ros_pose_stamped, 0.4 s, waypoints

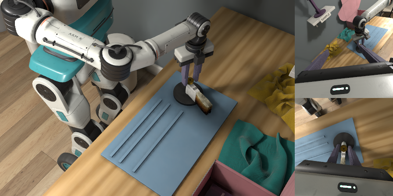R 487 40 96, 0 0 -100, 60 80 0, 35. L 438 252 387, 62 -51 -60, -73 -65 -21, 128. Camera 728 -759 1041, -29 54 -79, 89 46 0
right_pose: {position: {x: 0.4867, y: 0.0395, z: 0.0957}, orientation: {x: 0.313, y: 0.950, z: 0.000, w: 0.002}}
right_gripper: {position: 0.0353}
left_pose: {position: {x: 0.4375, y: 0.2523, z: 0.3874}, orientation: {x: 0.796, y: -0.407, z: 0.438, w: 0.095}}
left_gripper: {position: 0.1280}

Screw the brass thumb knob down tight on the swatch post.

right_pose: {position: {x: 0.4870, y: 0.0395, z: 0.0963}, orientation: {x: -0.152, y: 0.988, z: 0.000, w: 0.000}}
left_pose: {position: {x: 0.4376, y: 0.2520, z: 0.3873}, orientation: {x: 0.796, y: -0.407, z: 0.438, w: 0.095}}
